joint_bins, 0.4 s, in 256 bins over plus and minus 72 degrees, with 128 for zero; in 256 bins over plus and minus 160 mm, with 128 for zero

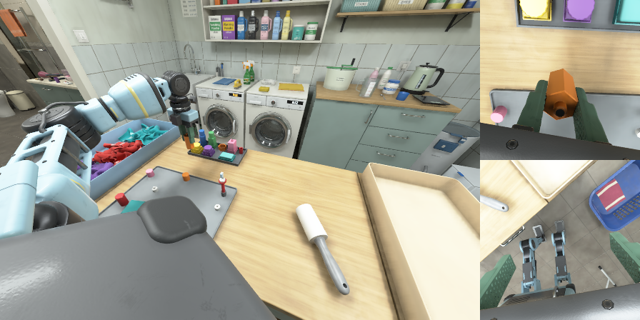R joints 144 42 -73 109 -58 114 -103, 388 -191 343, 0 0 -100, 0 -100 0, 110. L joints 121 88 -84 87 90 -100 15, 406 620 138, -1 -1 -100, 28 -96 0, 29. Torso joints 396. Base. Head 47 38. Camera 177 63 472, 53 58 -62, 73 -68 0

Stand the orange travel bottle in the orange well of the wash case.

127 128 128 128 128 128 128 255 128 93 125 80 124 132 126 54 129 128 128 128 128 128
